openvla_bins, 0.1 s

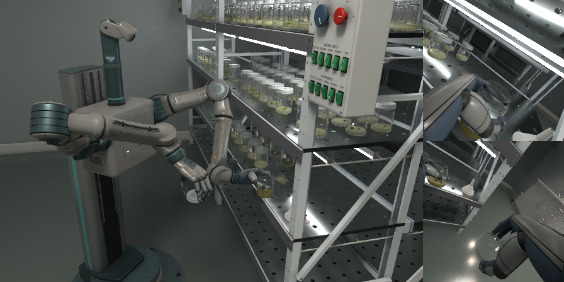R -50 177 1111, -1 93 36, 94 13 -32, 56, tips 15 11 123, 22 83 123, 4 81 123, -13 72 119, -27 76 107. L 240 173 1357, 81 46 -36, -53 31 -79, 45, tips 15 -16 122, 21 -78 122, 4 -74 123, -13 -78 119, -28 -82 106. Camera 729, 0 -93 -36

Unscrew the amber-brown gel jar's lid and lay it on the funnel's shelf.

128 128 128 128 128 128 111 128 128 128 128 128 128 128 128 128 128 128 128 128 128 128 142 128 130 128 123 127 82 128 128 128 128 128 128 128 128 128 128 128 128 128 128 128
